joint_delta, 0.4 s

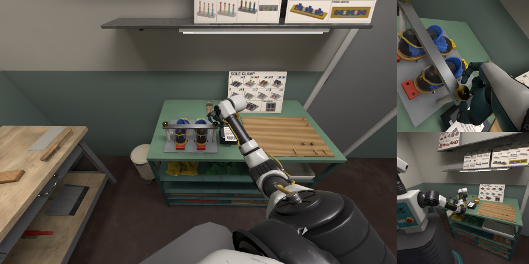R joints 24 33 88 33 -76 -1, 545 -434 152, 0 1 -100, 100 -1 0, 19, tips 10 23 107, 25 70 108, 7 45 69, -10 41 62, -22 41 56. Torso joints 455. Base. Head -30 45. Camera 62 -46 710, 61 -35 -71, -50 -87 0

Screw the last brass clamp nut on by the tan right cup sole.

R500500498499501499481t498512498i502487497m500500499r500500500l500500500 B500500500 E501500
